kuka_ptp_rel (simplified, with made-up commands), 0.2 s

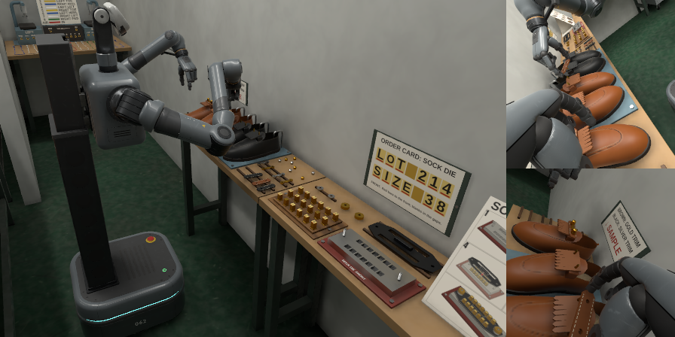R joints 55 32 -37 112 64 -84 10, 538 38 917, 0 0 -100, 47 88 0, 46, tips 17 4 124, 27 89 125, 6 45 64, -14 42 56. L joints 11 70 19 111 111 -100 -46, 455 362 936, 2 0 -100, -20 98 -1, 45, tips 17 -4 124, 27 -88 125, 6 -44 75, -13 -40 66. Torso joints 508. Base. Camera -140 -1425 1485, 42 77 -48, 88 -47 3

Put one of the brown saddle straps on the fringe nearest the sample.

R: PTP_REL {A1 5.86, A2 -5.93, A3 -2.26, A4 -9.61, A5 3.62, A6 1.67, A7 -7.93}
R: GRIP(30.7)
L: GRIP(44.7)
